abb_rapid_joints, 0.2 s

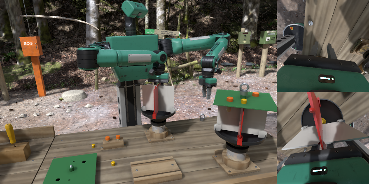R joints 92 13 -94 114 -90 86 -42, 416 47 1037, 0 0 -100, -59 -81 0, 22. L joints 109 71 -123 127 86 -74 -39, 440 348 987, 0 0 -100, 100 -4 0, 32. Torso joints 701. Base. Camera 1353 -361 1368, -91 28 -29, 30 95 -4
T_ROB_R: MoveAbsJ [92.2,12.9,-94.2,114.4,-89.9,85.9,-42.5], vmax, fine, tool0;
T_ROB_R: g_MoveTo 21.5;
T_ROB_L: MoveAbsJ [109.0,71.4,-122.9,126.5,85.8,-74.2,-38.6], vmax, fine, tool0;
T_ROB_L: g_MoveTo 31.7;
Set_torso [700.5];
Set_base [0.0,0.0,0.0];

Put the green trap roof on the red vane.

T_ROB_R: MoveAbsJ [95.0,13.1,-91.0,114.3,-85.7,88.4,-42.8], vmax, fine, tool0;
